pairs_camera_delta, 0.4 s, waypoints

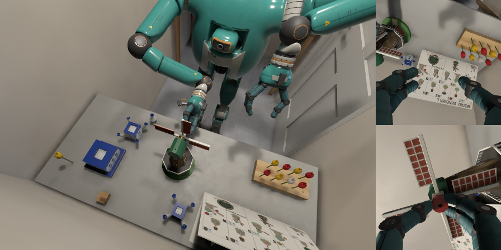R -10 17 690, -34 83 -44, 21 52 83, 16, tips 0 -16 145, 12 17 147, -12 17 147. L 240 -44 591, -16 85 50, 99 15 5, 63, tips 0 41 145, 12 -40 147, -12 -40 147. Base. Camera 832, 3 -46 -89

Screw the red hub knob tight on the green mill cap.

R: position x=-1 y=+0 z=+1 rotation rx=-12.0 ry=+30.0 rz=-15.8 grip=-15 thumb thumb_x=+0 thumb_y=+12 thumb_z=-5 index index_x=+0 index_y=-9 index_z=-3 middle middle_x=+0 middle_y=-11 middle_z=-4 | L: position x=+0 y=+0 z=+0 rotation rx=-0.2 ry=-0.1 rz=-0.1 grip=+1 thumb thumb_x=+0 thumb_y=+0 thumb_z=+0 index index_x=+0 index_y=+0 index_z=+0 middle middle_x=+0 middle_y=+0 middle_z=+0 | base forward=+1 left=+0 turn_left=+0.0
